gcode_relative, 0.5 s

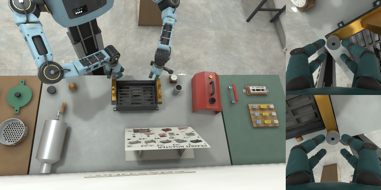R 307 5 962, 1 0 -100, -72 -69 0, 32, tips 18 -24 131, 19 24 131, -19 24 131, -19 -24 131. L 446 220 960, 0 -1 -100, 48 -88 1, 32, tips 18 24 131, 19 -24 131, -19 -24 131, -19 24 131. Base. Camera 803 -208 2026, -25 25 -93, 55 83 8

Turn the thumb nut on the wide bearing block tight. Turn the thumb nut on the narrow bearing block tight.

T1 G91 G1 X6.9 Y4.7 Z-0.1 A-0.3 B0.6 C-24.1 S8.4
T1 M100 (thumb) 0.0 8.5 -1.3
T1 M100 (index) 0.0 -12.3 -2.3
T1 M100 (middle) 0.0 -11.3 -2.0
T1 M100 (ring) 0.0 10.1 -2.0
T2 G91 G1 X-0.7 Y7.5 Z1.2 A0.5 B-0.2 C-24.5 S8.0
T2 M100 (thumb) 0.0 -11.0 -2.1
T2 M100 (index) 0.0 15.1 -3.7
T2 M100 (middle) 0.0 13.8 -2.9
T2 M100 (ring) 0.0 -13.3 -2.9
